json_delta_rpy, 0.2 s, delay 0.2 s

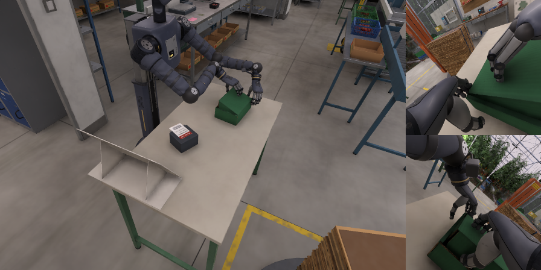R 515 108 907, 28 0 -96, 96 1 28, 66, tips 16 4 124, 21 85 125, 4 85 125, -12 81 122, -27 83 109. L 619 147 855, -16 -22 -96, -58 81 -9, 60, tips 15 -9 124, 21 -85 125, 4 -84 125, -12 -85 121, -27 -87 109. Base. Camera 784 -1200 1721, -25 69 -68, 92 38 4

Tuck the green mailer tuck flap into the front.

{"right": {"position": {"x": -4.0, "y": 0.6, "z": -8.7}, "rotation": {"roll": 0.0, "pitch": 5.3, "yaw": -0.5}, "grip": 0.83, "thumb": {"thumb_x": -1.0, "thumb_y": -3.3, "thumb_z": 0.0}, "index": {"index_x": 0.3, "index_y": 8.5, "index_z": -0.1}, "middle": {"middle_x": 0.2, "middle_y": 6.5, "middle_z": -0.2}, "ring": {"ring_x": 0.0, "ring_y": 8.5, "ring_z": 0.0}, "little": {"little_x": -0.1, "little_y": 6.7, "little_z": -2.0}}, "left": {"position": {"x": 1.4, "y": 0.3, "z": 1.1}, "grip": 0.60}}
